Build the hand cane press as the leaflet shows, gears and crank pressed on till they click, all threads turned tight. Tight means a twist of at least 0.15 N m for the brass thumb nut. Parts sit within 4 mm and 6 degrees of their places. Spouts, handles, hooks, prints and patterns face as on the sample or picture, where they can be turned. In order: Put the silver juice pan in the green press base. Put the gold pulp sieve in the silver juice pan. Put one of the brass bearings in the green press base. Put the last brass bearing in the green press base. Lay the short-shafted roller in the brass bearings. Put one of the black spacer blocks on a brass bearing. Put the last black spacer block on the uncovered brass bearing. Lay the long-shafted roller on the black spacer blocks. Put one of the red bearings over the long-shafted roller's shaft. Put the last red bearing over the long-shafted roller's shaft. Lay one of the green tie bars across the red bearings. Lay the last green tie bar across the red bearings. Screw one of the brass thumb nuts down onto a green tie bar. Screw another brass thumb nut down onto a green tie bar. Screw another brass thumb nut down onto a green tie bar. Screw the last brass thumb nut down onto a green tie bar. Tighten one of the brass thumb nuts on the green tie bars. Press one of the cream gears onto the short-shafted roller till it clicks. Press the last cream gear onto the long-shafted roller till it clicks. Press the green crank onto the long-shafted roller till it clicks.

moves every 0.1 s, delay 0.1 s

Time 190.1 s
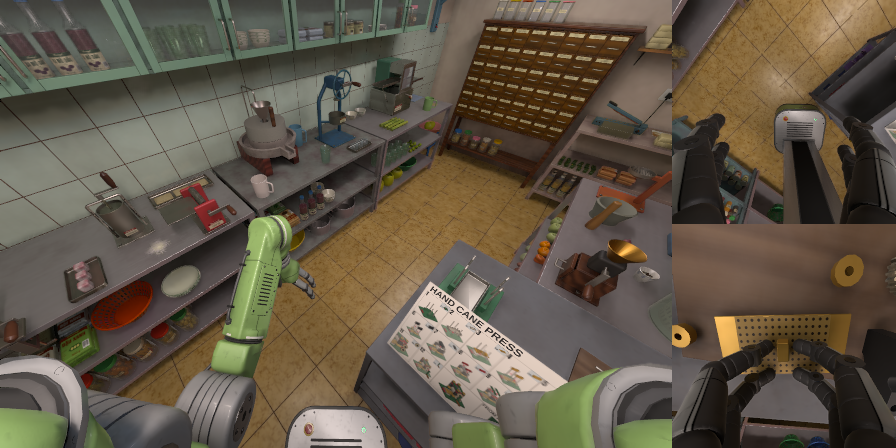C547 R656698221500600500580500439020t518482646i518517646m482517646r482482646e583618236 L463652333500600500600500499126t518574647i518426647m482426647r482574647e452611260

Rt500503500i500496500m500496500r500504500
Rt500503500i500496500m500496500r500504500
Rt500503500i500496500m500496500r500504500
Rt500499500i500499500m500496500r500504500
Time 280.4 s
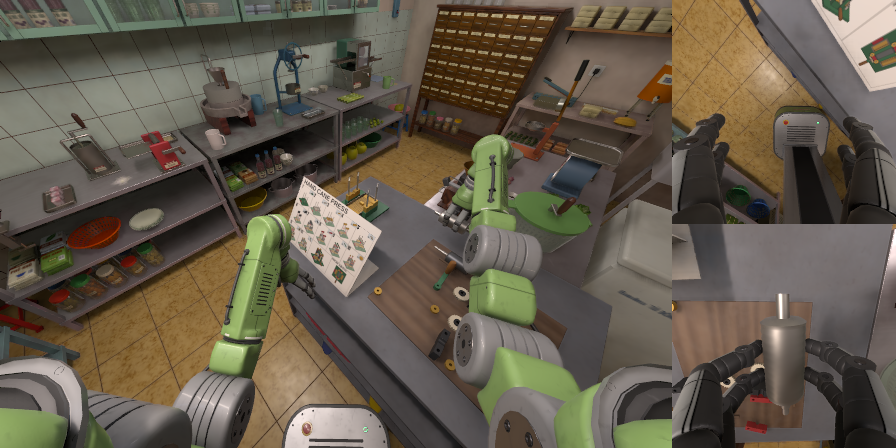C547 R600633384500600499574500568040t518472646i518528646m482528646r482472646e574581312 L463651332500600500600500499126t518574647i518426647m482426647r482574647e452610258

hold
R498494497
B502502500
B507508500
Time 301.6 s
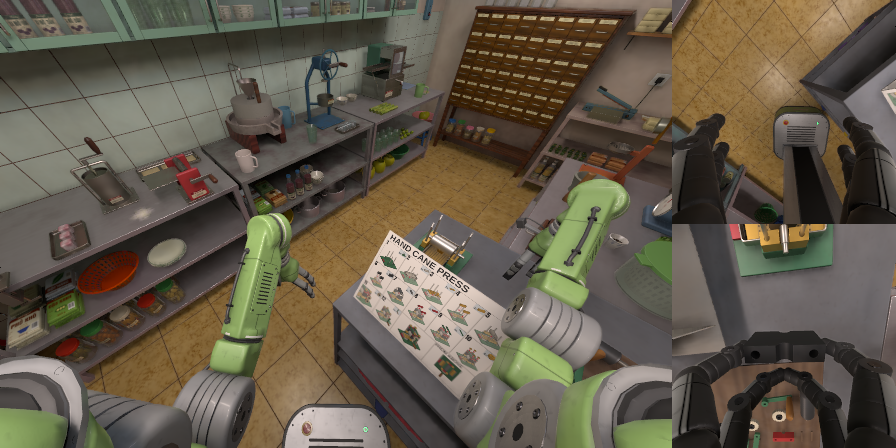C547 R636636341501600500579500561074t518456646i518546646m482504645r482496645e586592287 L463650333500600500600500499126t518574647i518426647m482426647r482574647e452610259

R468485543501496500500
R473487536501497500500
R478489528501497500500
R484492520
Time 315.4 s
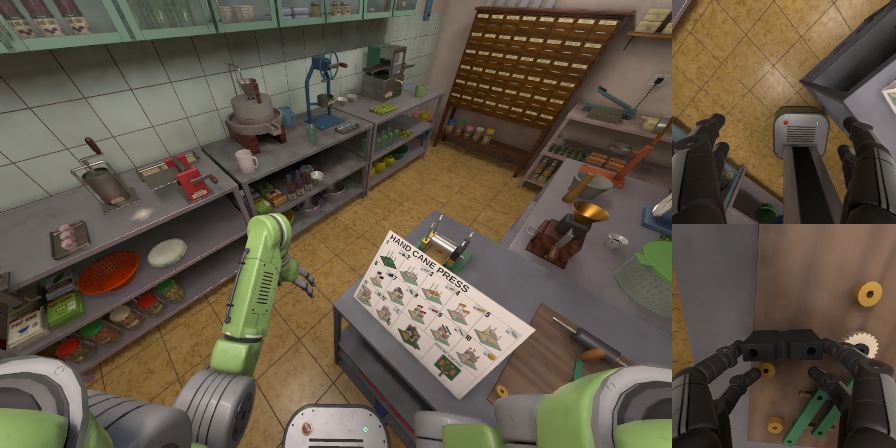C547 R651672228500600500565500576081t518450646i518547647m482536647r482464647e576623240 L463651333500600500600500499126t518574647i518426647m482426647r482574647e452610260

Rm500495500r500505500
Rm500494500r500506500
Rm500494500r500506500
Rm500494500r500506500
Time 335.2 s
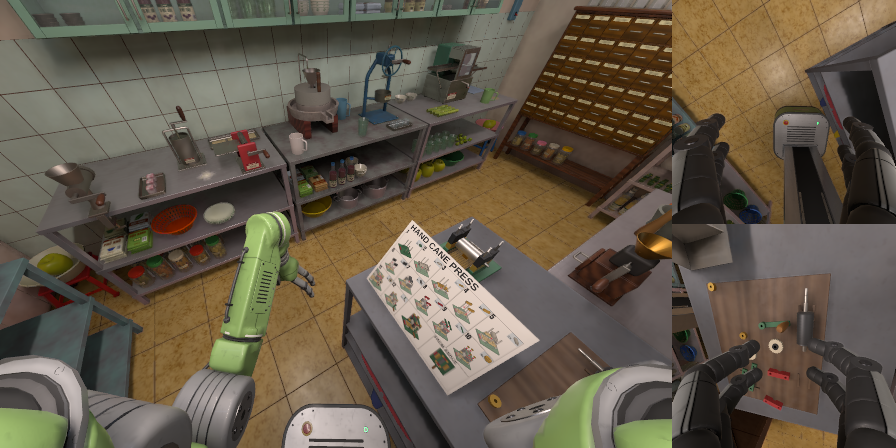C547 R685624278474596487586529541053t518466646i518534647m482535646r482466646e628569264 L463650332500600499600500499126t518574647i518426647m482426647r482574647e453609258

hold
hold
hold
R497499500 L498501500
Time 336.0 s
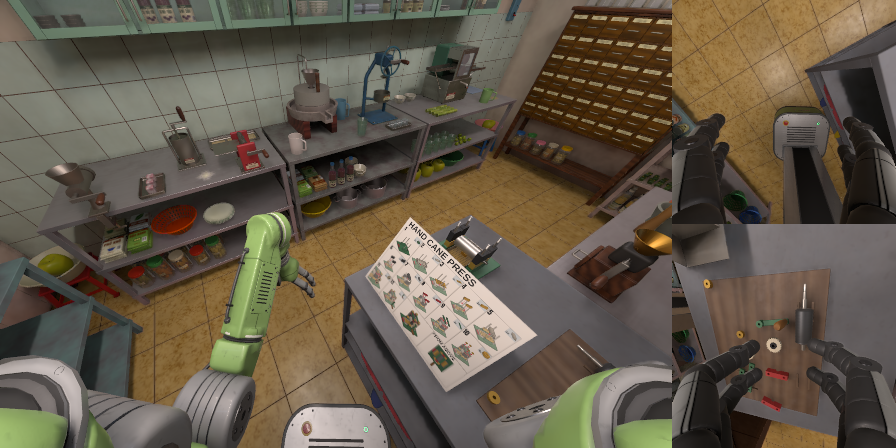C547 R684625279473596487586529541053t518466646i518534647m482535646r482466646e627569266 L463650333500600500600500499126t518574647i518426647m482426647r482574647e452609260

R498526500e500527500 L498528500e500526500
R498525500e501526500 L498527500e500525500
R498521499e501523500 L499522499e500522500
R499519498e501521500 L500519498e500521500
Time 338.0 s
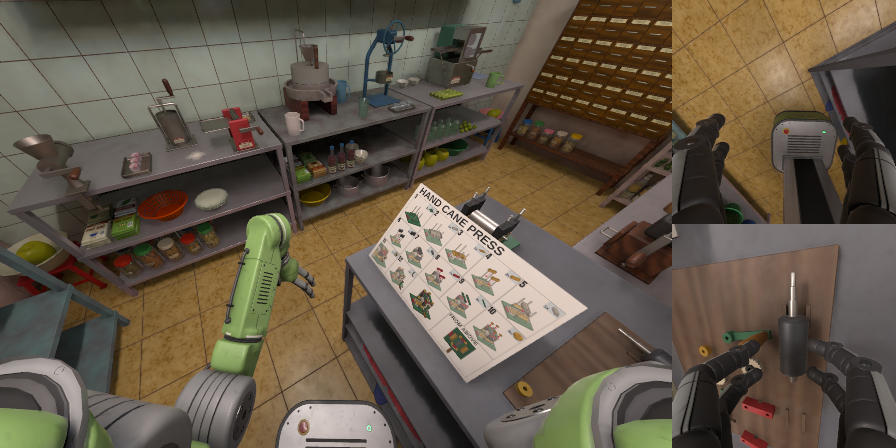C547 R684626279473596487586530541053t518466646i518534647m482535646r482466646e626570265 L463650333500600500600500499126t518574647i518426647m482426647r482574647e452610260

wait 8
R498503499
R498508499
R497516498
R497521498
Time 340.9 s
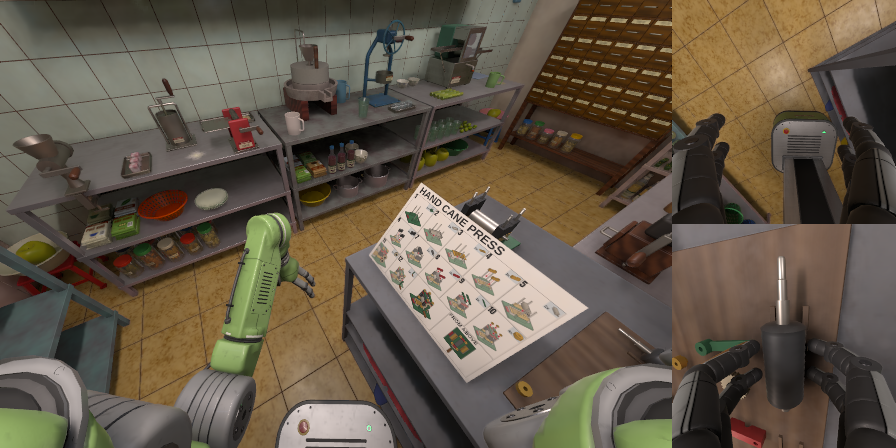C547 R684640278473596487586529541051t518467646i518534647m482534647r482466646e626580265 L463650333500600500600500499126t518574647i518426647m482426647r482574647e452610260

Rt500504500i500495500m500495500r500505500
Rt500501500i500498500m500499500r500501500
Rt500513496i500480494m500481494r500519494
Rt500526491i500462484m500463485r500537485
Rt500535485i500452474m500452475r500547475
R499496499
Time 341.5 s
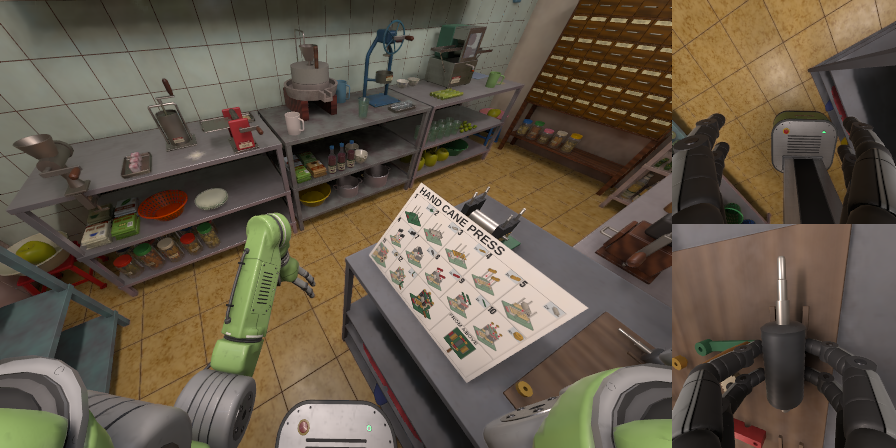C547 R684640278473596487586529541041t518472646i518529646m482529646r482472646e626580265 L463650333500600500600500499126t518574647i518426647m482426647r482574647e452610260

R498493499t500533485
R498487499i500452474r500545476
R499480499t500532485
R499477499
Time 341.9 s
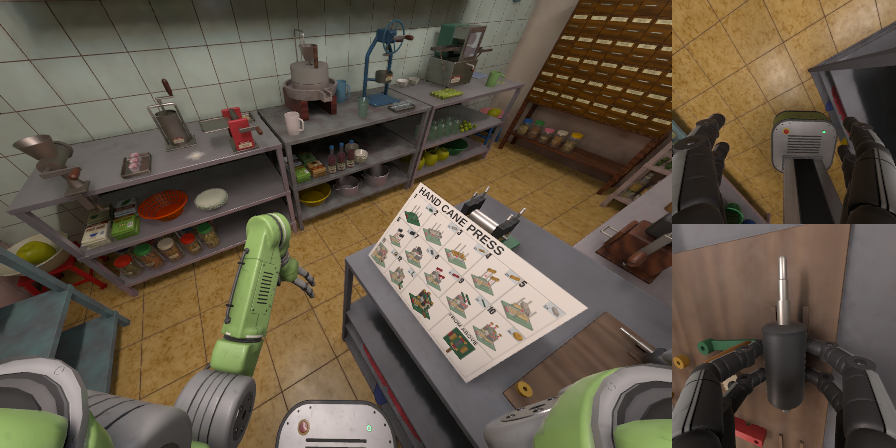C547 R683638278473595487586530541040t518473646i518529646m482529646r482473646e625579265 L462650333500600500600500499126t518574647i518426647m482426647r482574647e451610260

R498478499
R498484499
hold
hold
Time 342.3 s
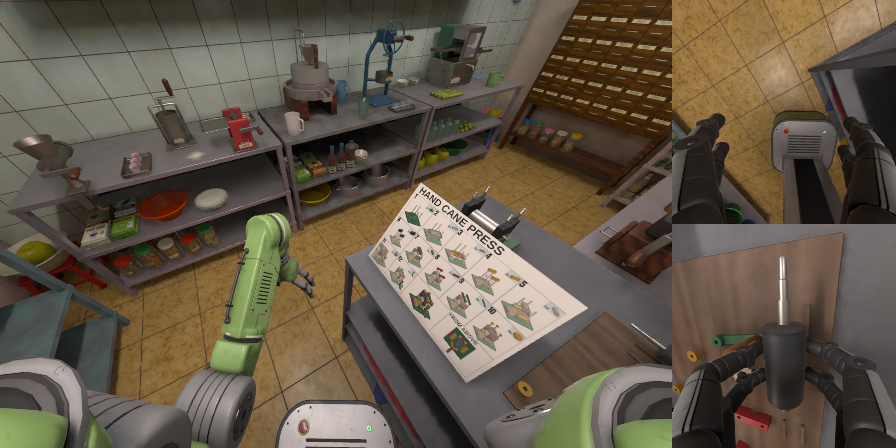C547 R684632278474596487586529541040t518473646i518529646m482529646r482473646e626573265 L462650333500600500600500499126t518574647i518426647m482426647r482574647e452610260

R498495499
R498490499e501495500 L499496499e500495501
R497483499e501488500 L498488499e500488501
R498476498e501479500 L498480499e500482501
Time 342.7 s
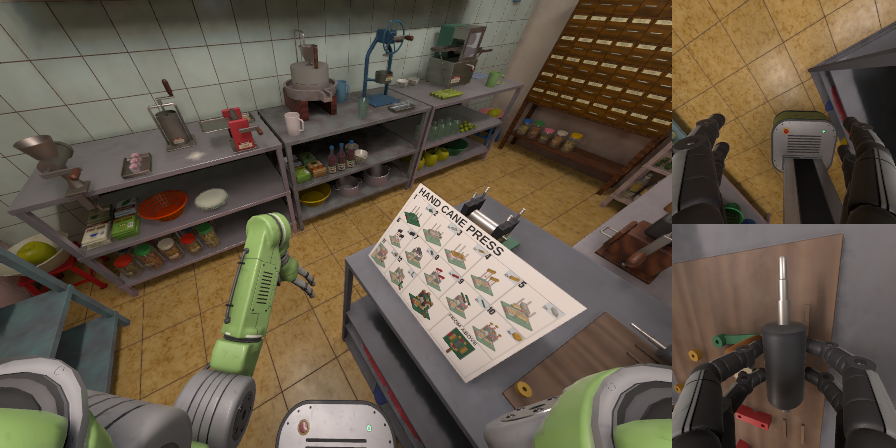C547 R684632278473596487586530541040t518473646i518529646m482529646r482473646e625574265 L462650333500600500600500499126t518574647i518426647m482426647r482574647e451611260

R498471498e501473500 L498475499e501477501
R498469498e501473500 L498474499e501475501
R497471499e501475500 L499476499e501476501
R497473499e501475500 L499477499e501477501
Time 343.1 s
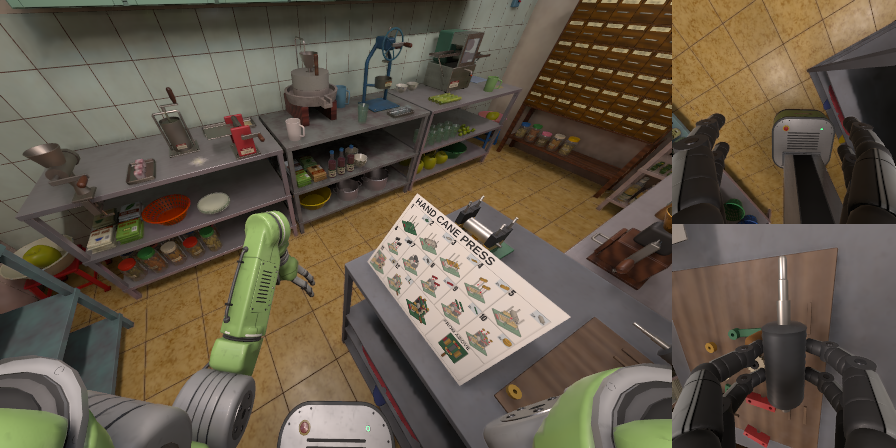C547 R684631278473596487586529541040t518473646i518529646m482529646r482473646e625574265 L462649333500600500600500499126t518574647i518426647m482426647r482574647e451611260

R498473499e501475500 L498478499e500478501
R498474499e502477500 L498479499e500479500
R497477499e501479500 L498481499e500481500
R497482499e500483500 L499485499e500484500
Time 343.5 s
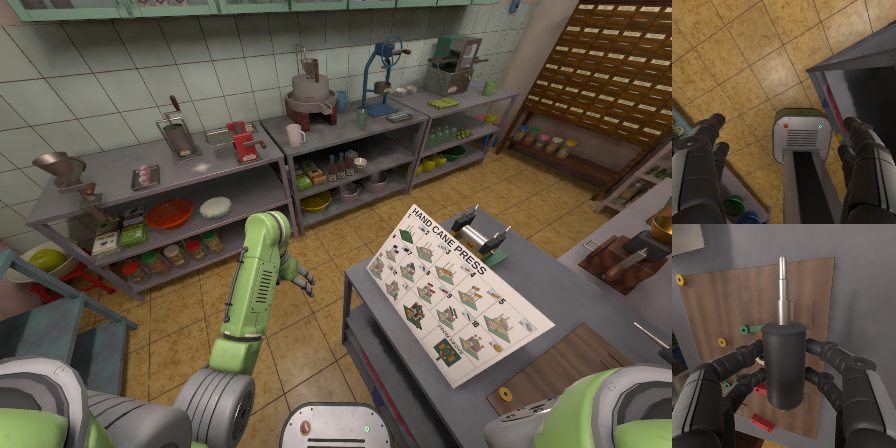C547 R684631278473596487586530541040t518473646i518529646m482529646r482473646e625573265 L462649333500600500600500499126t518574647i518426647m482426647r482574647e451610260

R498489498e501490500 Le500491500
R498494498e501496499 Le500497500
Re501501500
Re501497500 Le500500500
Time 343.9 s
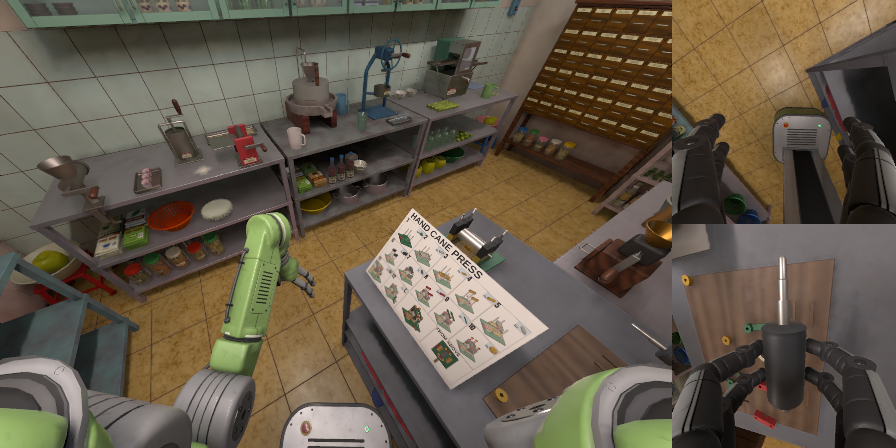C547 R684632278473596487586530541040t518473646i518529646m482529646r482473646e625573265 L463650333500600500600500499126t518574647i518426647m482426647r482574647e451610260

hold
R497494499
R495494502500498500500
R493492506501494499500 L498499499
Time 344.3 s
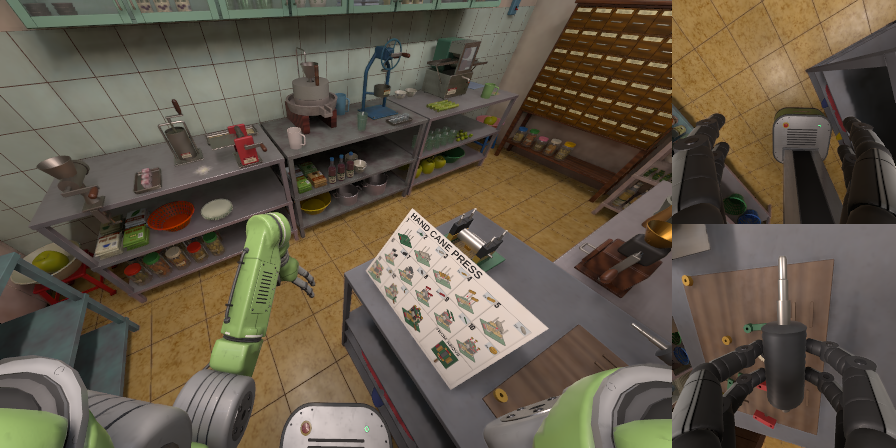C547 R683632278473596487586530541040t518473646i518529646m482529646r482473646e625573265 L463650333500600500600500499126t518574647i518426647m482426647r482574647e451610260

R490490513501487499500 L498499499
R486489520500480499500
R481486529501473498500
R478484534502467498500
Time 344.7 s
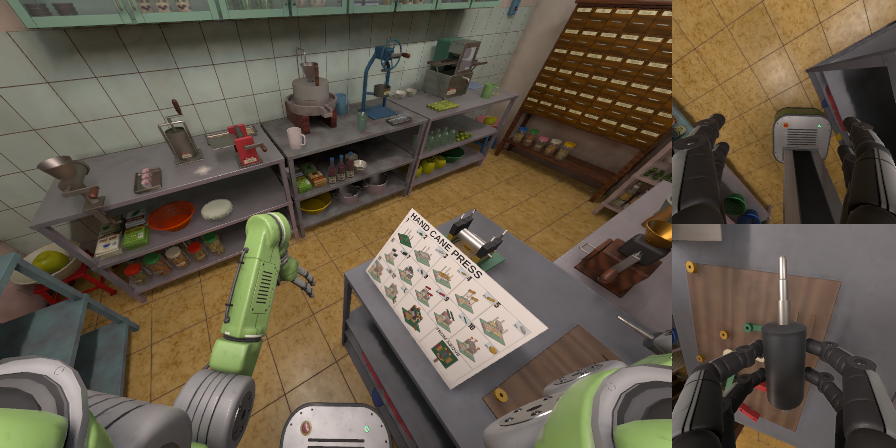C547 R680630284477596483577528557040t518473646i518529646m482529646r482473646e621574269 L462650333500600500600500499126t518574647i518426647m482426647r482574647e451610260

R477484535502464498500
R477484535502463499500
R476485535503463499500
R476486535503463499500
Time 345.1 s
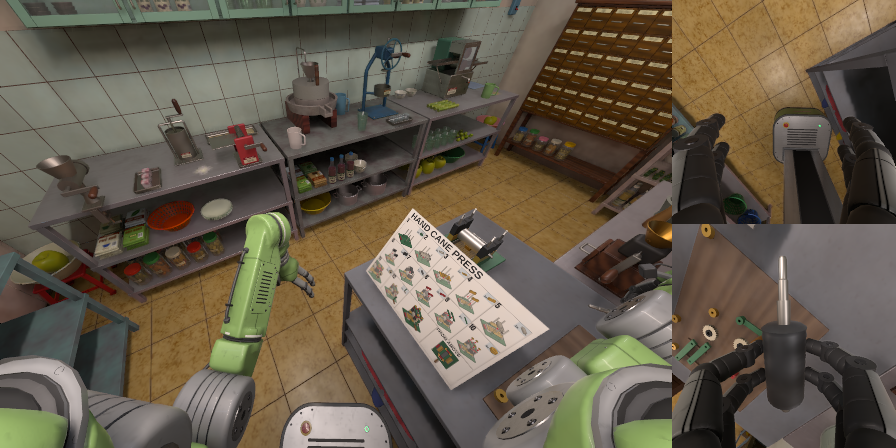C547 R671625301492597478533524591040t518473646i518529646m482529646r482473646e611578276 L463650332500600500600500499126t518574647i518426647m482426647r482574647e452609259

R476488536503463500500
R475488537504463500500e480503513
R473489538504464501500e480499511
R471489540504463501500e481497512
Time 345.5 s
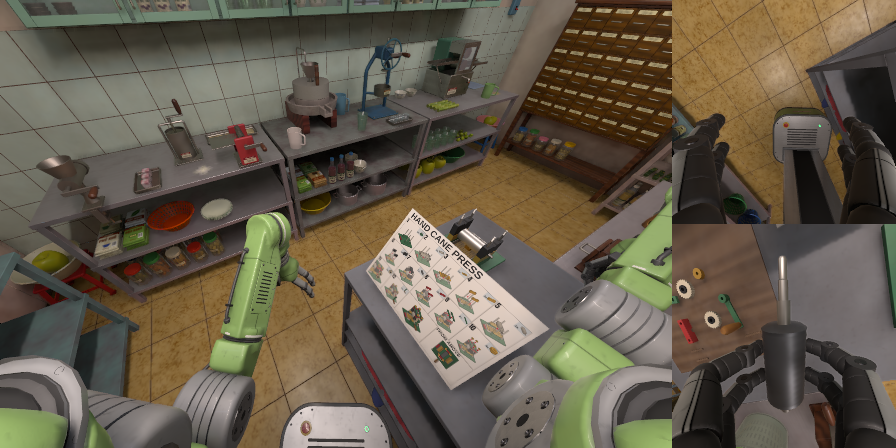C547 R661622317504598482479519596040t518473646i518529646m482529646r482473646e601582282 L463650332500600500600500499126t518574647i518426647m482426647r482574647e452610259

R470490541504463502500e483498513
R468491542504463503500e485497514
R468491543504463503500e487497516
R468491542504463503500e489496516
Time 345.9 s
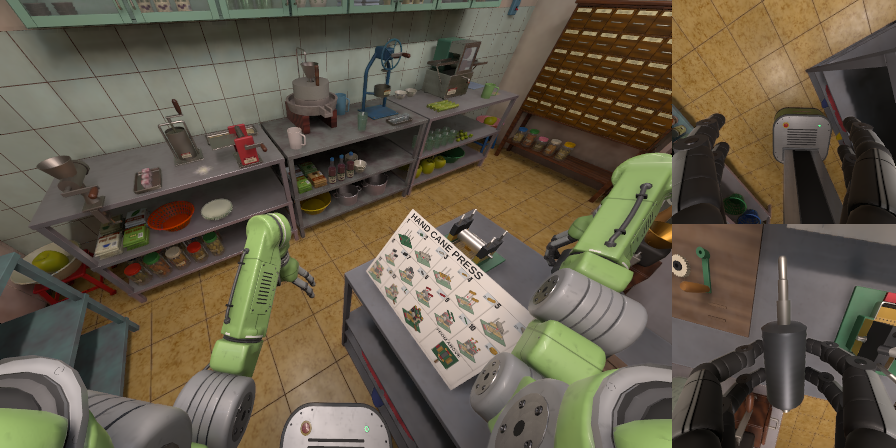C547 R649620336509599491431512571040t518473646i518529646m482529646r482473646e593582287 L463650332500600500600500499126t518574647i518426647m482426647r482574647e452610259

R469492542503463504500e491495517
R469493541502463504500e493496521 Le500499502
R470495540501462503500e494498523 Le500498501
R471497540501463503500e494493522
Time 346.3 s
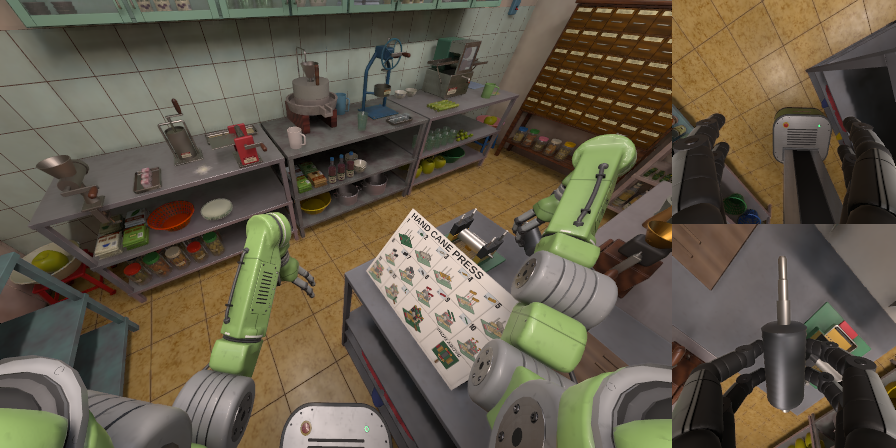C547 R636618355506600498403506523040t518473646i518529646m482529646r482473646e589580295 L463650332500600500600500499126t518574647i518426647m482426647r482574647e452609259

R472498539501464503500e495490524
R473499537501466503500
R478500531500472502500
R483499524500479501500
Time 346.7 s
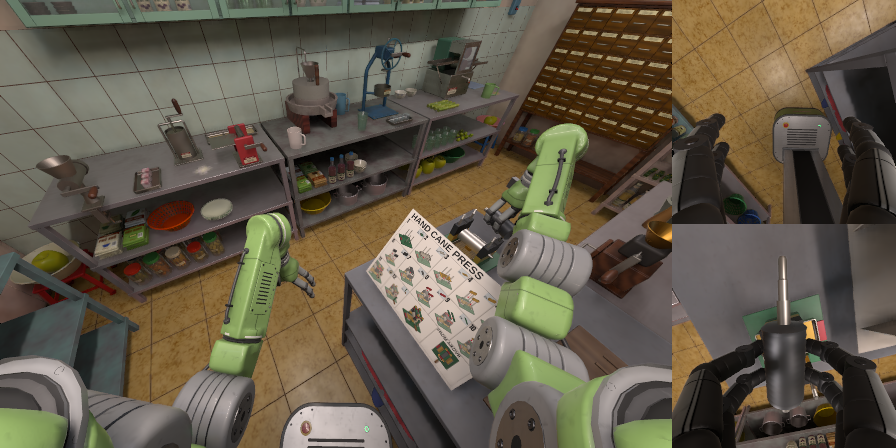C547 R625620372501600500404501472040t518473646i518529646m482529646r482473646e586578305 L463650332500600500600500499126t518574647i518426647m482426647r482574647e452609258

R488497515501486501500
R492496508501491500500
R496495502501496500500
hold
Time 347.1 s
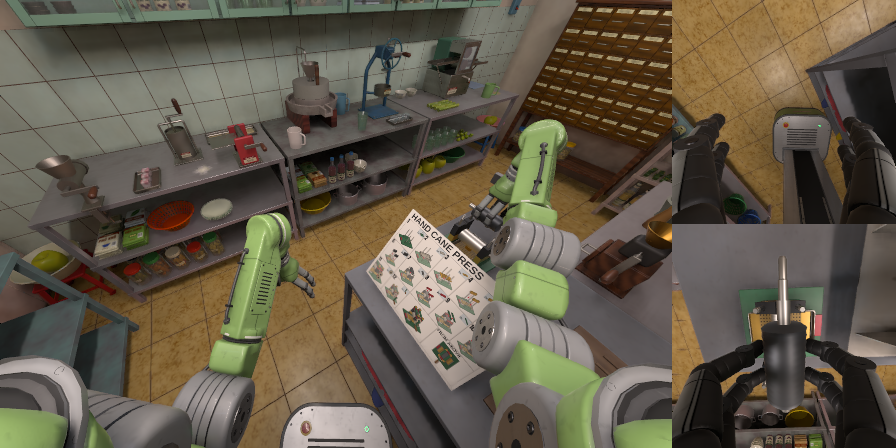C547 R621621378500600500411500454040t518473646i518529646m482529646r482473646e585576311 L463650332500600500600500499126t518574647i518426647m482426647r482574647e452609258

hold
hold
hold
R498495498
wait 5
R498494497
hold
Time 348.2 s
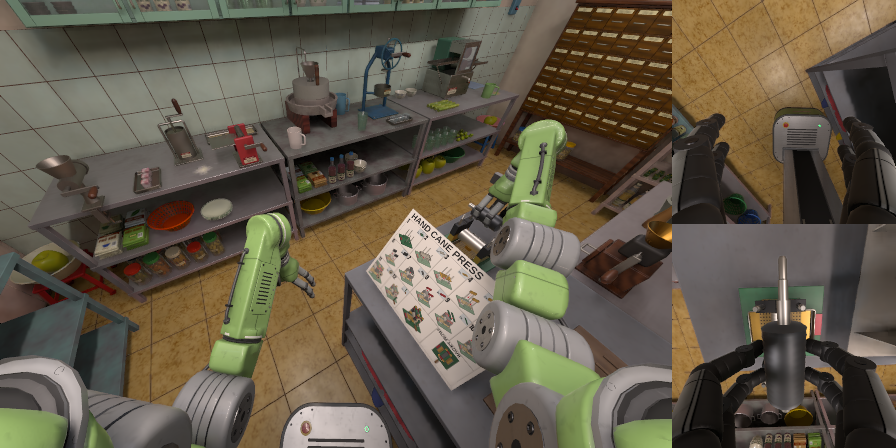C547 R620622379500600500411500453040t518473646i518529646m482529646r482473646e585576311 L463650332500600500600500499126t518574647i518426647m482426647r482574647e452609258

hold
hold
R501497498500499499500
R503501498
R502509498
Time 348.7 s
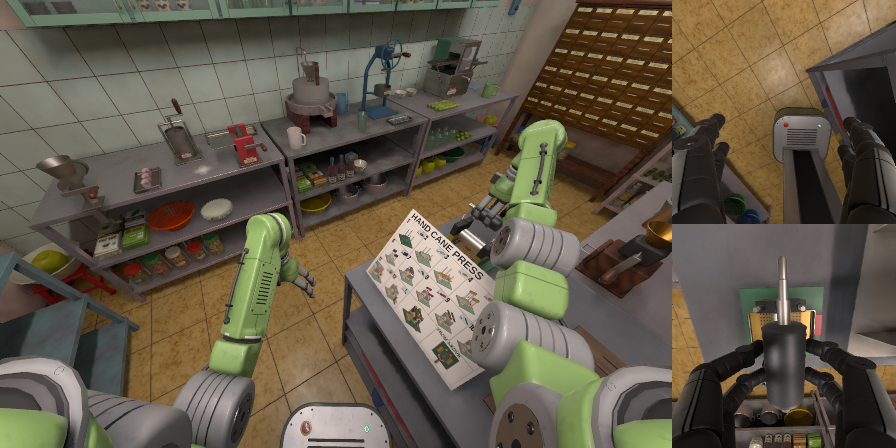C547 R621622379500600500412500453040t518473646i518529646m482529646r482473646e585576311 L463650332500600500600500499126t518574647i518426647m482426647r482574647e452609258

R500516498
R499521498
R499520498
R498516498
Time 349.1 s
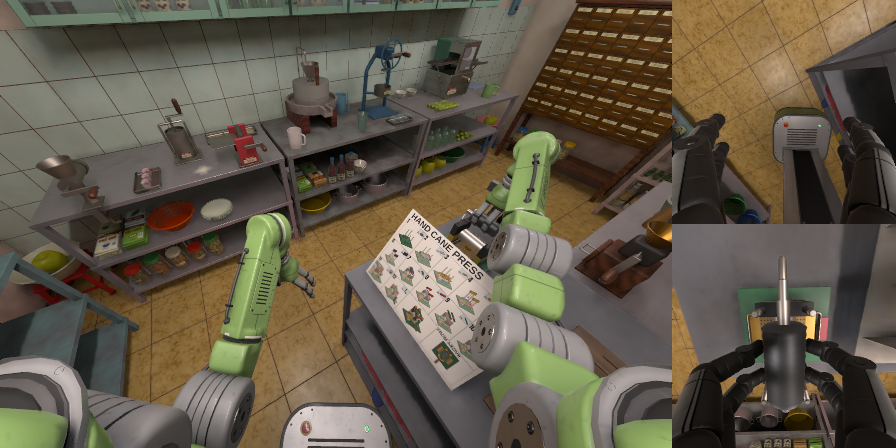C547 R622630379500600500412500453040t518473646i518529646m482529646r482473646e585581311 L463650332500600500600500499126t518574647i518426647m482426647r482574647e452609258

R498509498
R498504498
R498502497
R498501498
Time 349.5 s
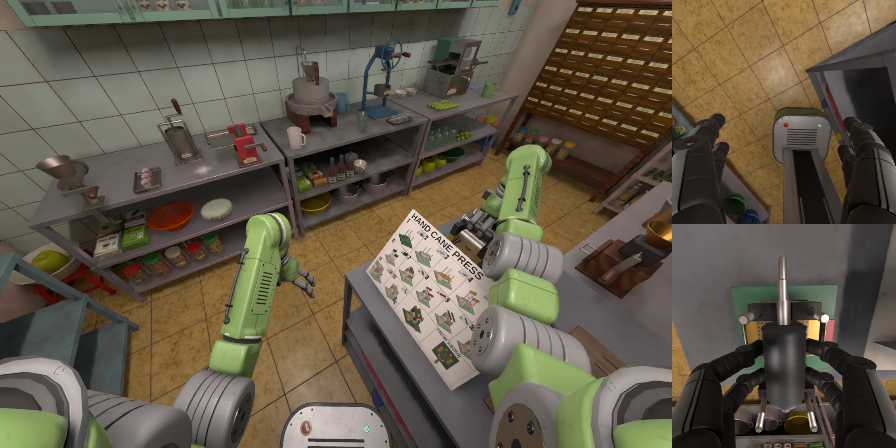C547 R622637379500600500412501453040t518473646i518529646m482529646r482473646e585586311 L463650332500600500600500499126t518574647i518426647m482426647r482574647e452609258

R498499498
R499498498
R499498498
hold
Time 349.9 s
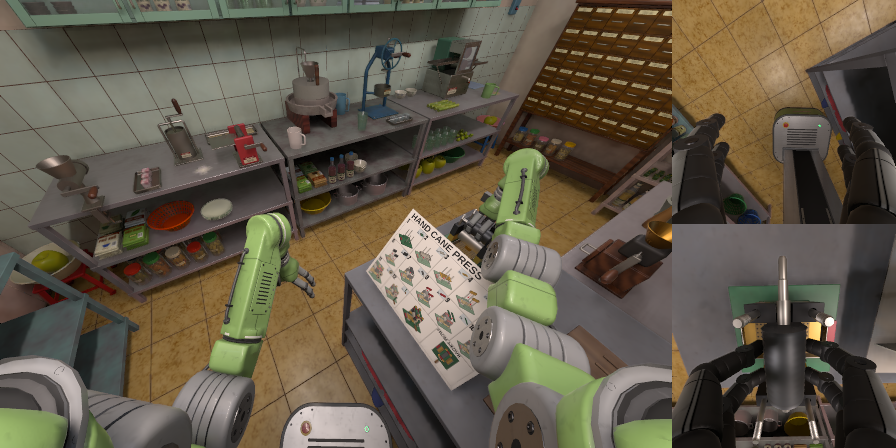C547 R622639379501600500412501453040t518473646i518529646m482529646r482473646e585587311 L463650332500600500600500499126t518574647i518426647m482426647r482574647e452609258

hold
R498498498t500525490i500462483m500462484r500536484
Rt500509498i500486497m500486497r500513497
Rt500499500i500500501m500500501r500500501
Rt500499500i500501500m500501500r500499500
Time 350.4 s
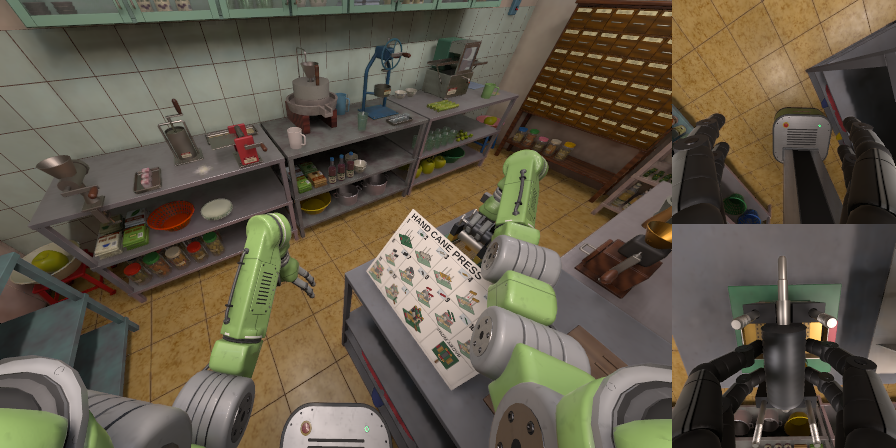C547 R622640379501600501412501453041t518472646i518529647m482529646r482472646e585587311 L463650332500600500600500499126t518574647i518426647m482426647r482574647e452609259

Rt500499499i500501499m500501499r500499499
Rt500499499i500501499m500501499r500499499
Rt500495500i500505500m500505500r500495500
Rt500489501i500511500m500511500r500488500
Rt500484501i500515500m500515500r500484500
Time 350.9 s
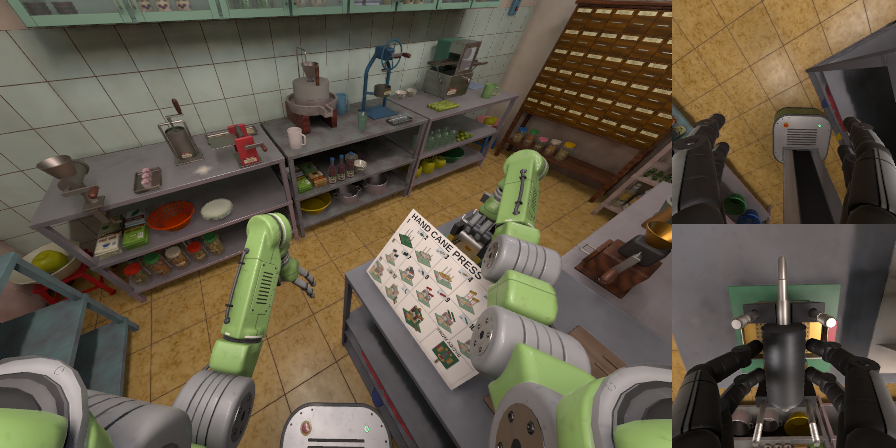C547 R622639379501600501412501453048t518469646i518533647m482533646r482469646e585587311 L463650332500600500600500499126t518574647i518426647m482426647r482574647e452609259

Rt500483500i500517500m500517500r500482500
Rt500487500i500513500m500513500r500486500
Rt500492500m500508500
hold
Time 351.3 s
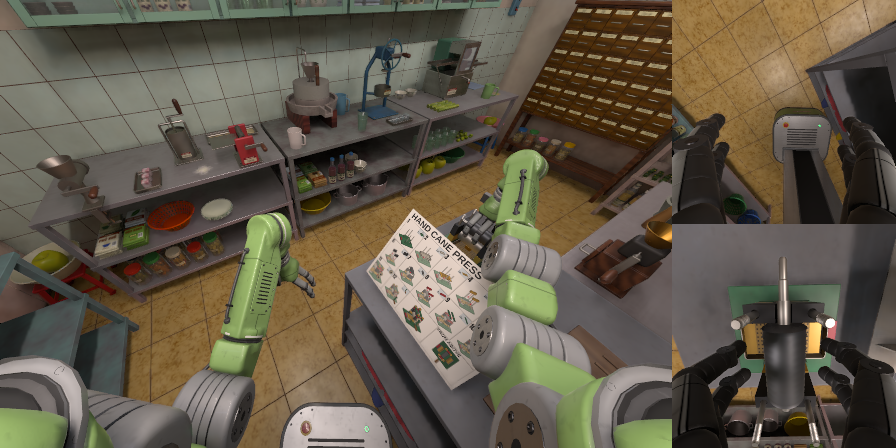C547 R622640379501600500412501453086t518449646i518551647m482551647r482449647e586587311 L463650332500600500600500499126t518574647i518426647m482426647r482574647e452609259

hold
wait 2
R499498498
R499496498
R499493499
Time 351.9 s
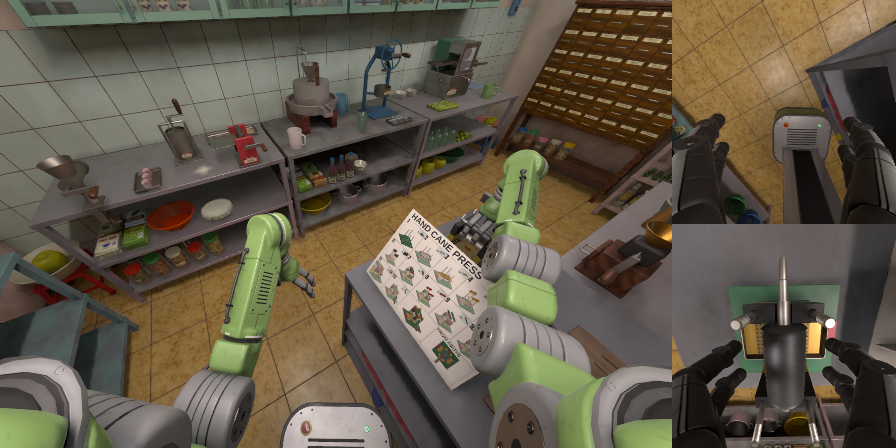C547 R622640379501600500412501453093t518445647i518554647m482554647r482446646e586587311 L463650332500600500600500499126t518574647i518426647m482426647r482574647e452609259

R498489499
R498484498
R498478498
R499473498
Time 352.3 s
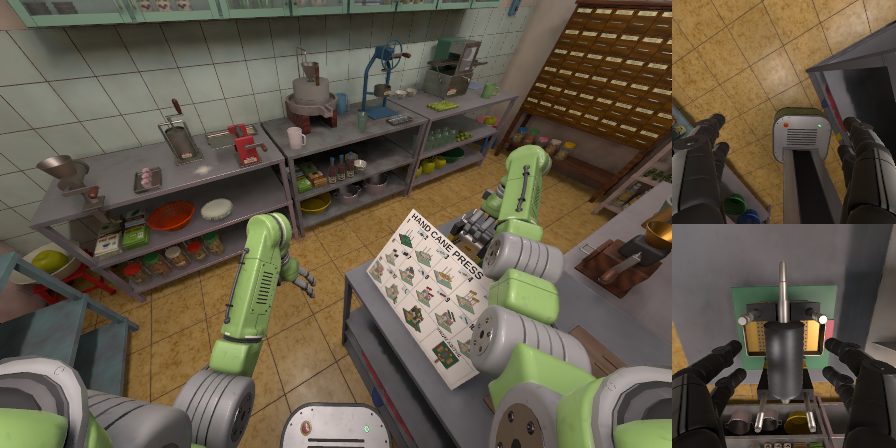C547 R622635379501600501412501453093t518445647i518554647m482554647r482446646e585585311 L463650332500600500600500499126t518574647i518426647m482426647r482574647e452609259

R499472499
R499474499
R499481498
R499487498
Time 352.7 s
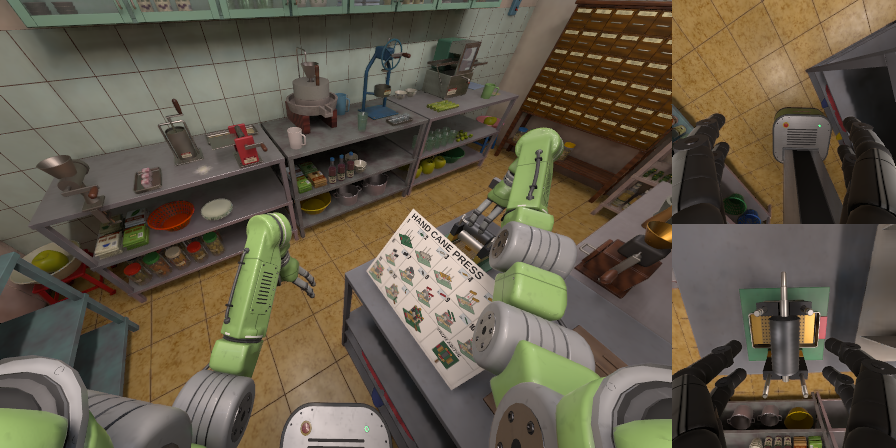C547 R622625379501600501412501453093t518445647i518554647m482554647r482446646e586578312 L463650332500600500600500499126t518574647i518426647m482426647r482574647e452609259

hold
R498497499
hold
hold
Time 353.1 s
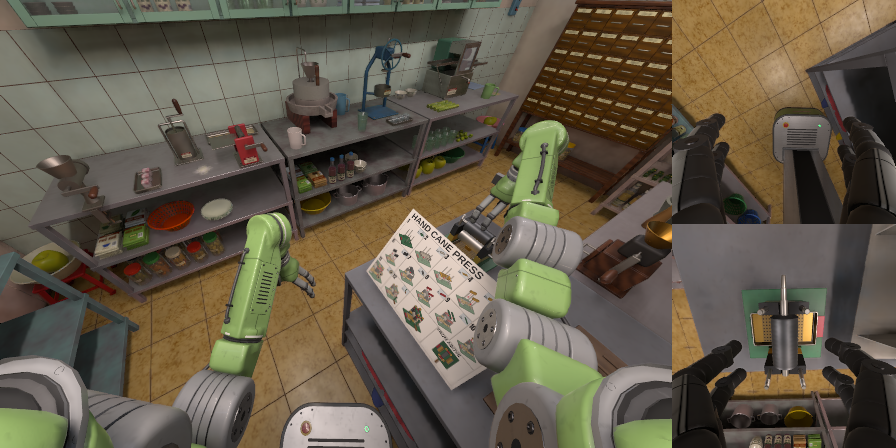C547 R622622379501600500412501453093t518445647i518554647m482554647r482446646e586576312 L463650332500600500600500499126t518574647i518426647m482426647r482574647e452609259

hold
hold
hold
R499500499
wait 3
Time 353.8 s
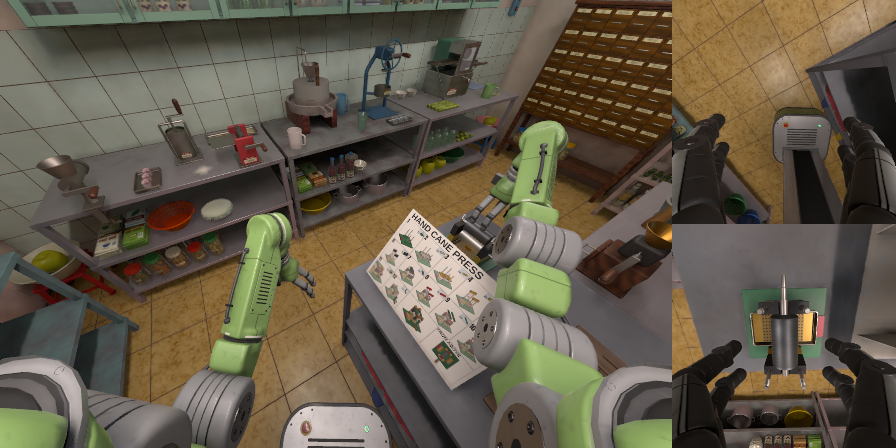C547 R622622379501600500412501453093t518445647i518554647m482554647r482446646e586576312 L463650332500600500600500499126t518574647i518426647m482426647r482574647e452609259

B497499494
B491498480
R500498497500500500500 B483497463
B477496451
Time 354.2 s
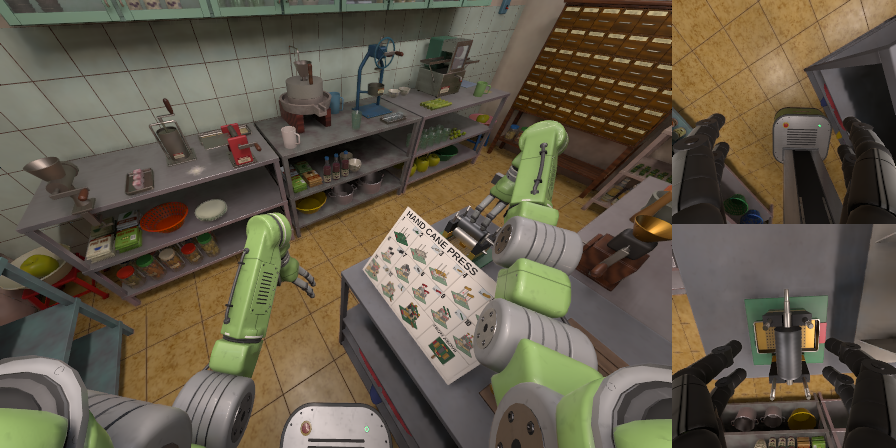C547 R622622378501600500412501453093t518445647i518554647m482554647r482446646e585575313 L464650331500600499600500499126t518574647i518426647m482426647r482574647e452609257

B476496450
B481496460
B490498478
B495498487
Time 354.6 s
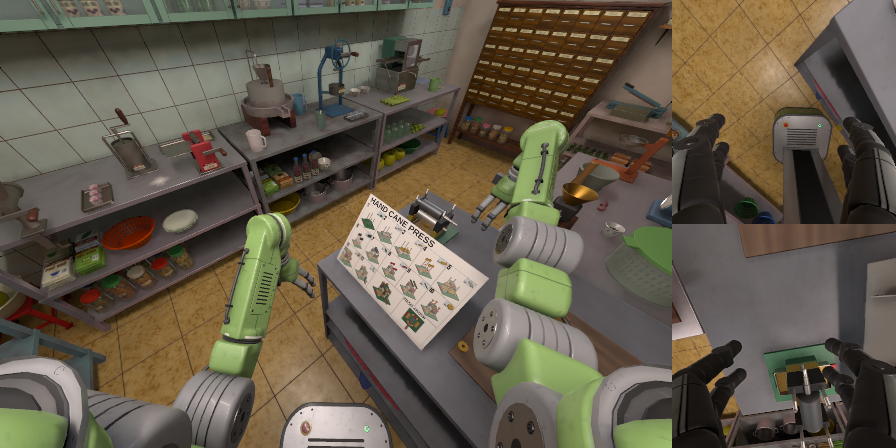C546 R622621380500600501412501453093t518445647i518554647m482554647r482446646e584576316 L463649333499600500600501499126t518574647i518426647m482426647r482574647e450609261

B494494479
B489489461
B485486450
B484485451
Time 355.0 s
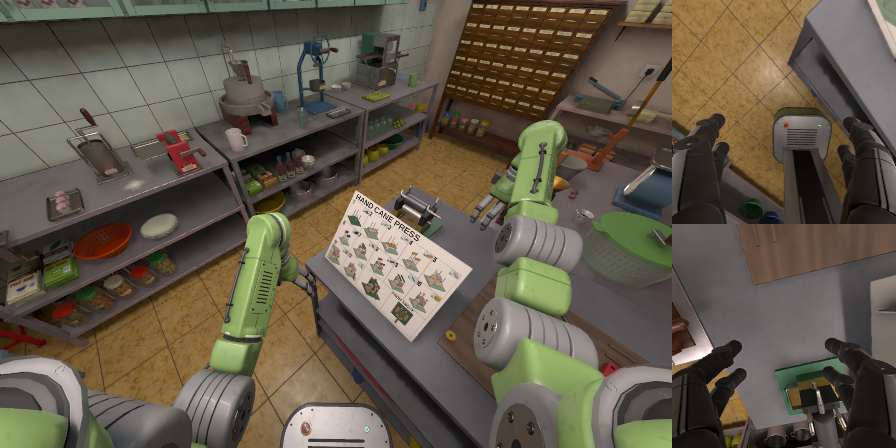C547 R623622378501600499412501453093t518445647i518554647m482554647r482446646e586575312 L464651331501600499600499499126t518574647i518426647m482426647r482574647e453609256

B487487462
B493493480
B497496487
B497491477
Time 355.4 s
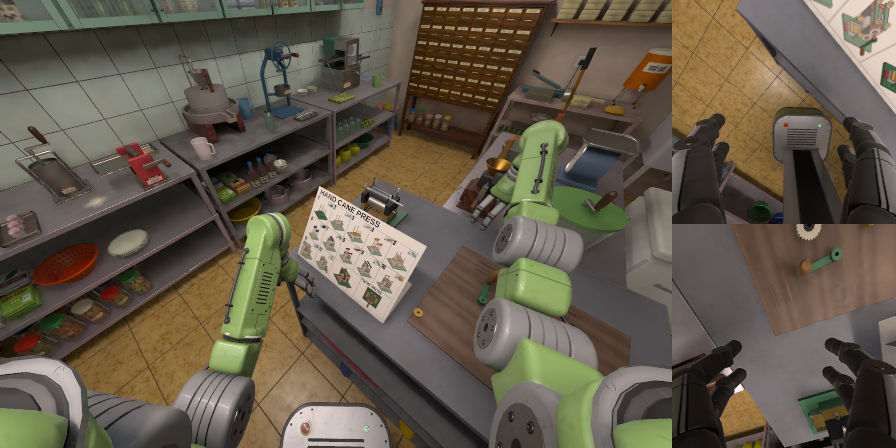C546 R621622380500600501412500453093t518445647i518554647m482554647r482446646e583576315 L462649333499600500600501499126t518574647i518426647m482426647r482574647e449609261

B495484460
B493479450
B492479451
B494484463
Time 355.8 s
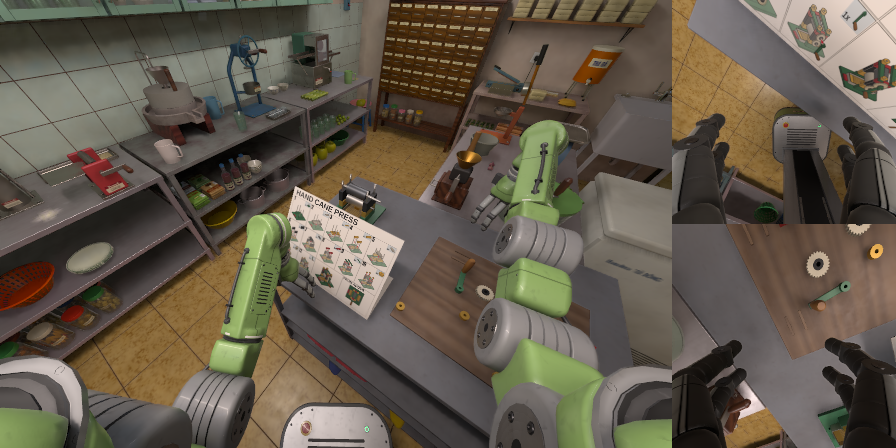C547 R623622378501600500412501453093t518445647i518554647m482554647r482446646e585575313 L464650332500600500600500499126t518574647i518426647m482426647r482574647e452609257

B497492483
hold
hold
hold
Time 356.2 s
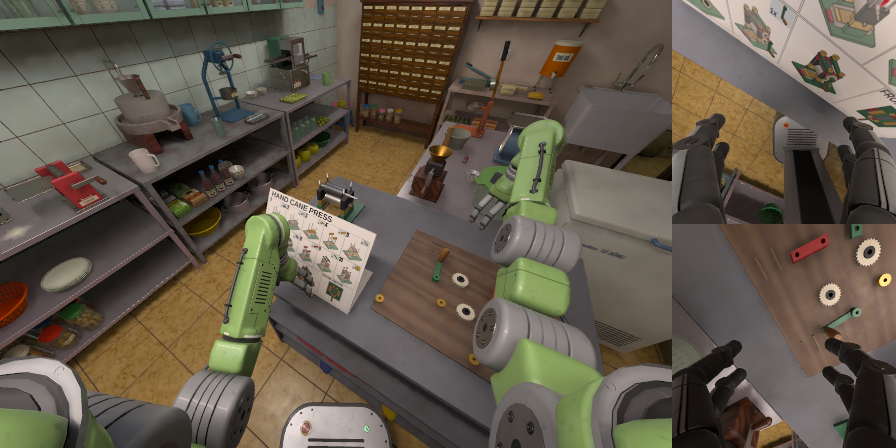C547 R621622380500600501412500453093t518445647i518554647m482554647r482446646e583575314 L461650333499600500600501499126t518574647i518426647m482426647r482574647e449609260

hold
hold
hold
hold
